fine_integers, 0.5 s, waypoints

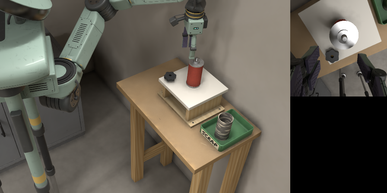R 718 77 1056, 0 0 -100, -15 -99 0, 63. Base. Camera 253 -955 1897, 20 69 -70, 97 -26 2
71790,7691,105552,-31318,2390,6,6250,0,0,0

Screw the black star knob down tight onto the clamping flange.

66506,11166,101552,-29411,-11020,88,6188,-61,24,-1
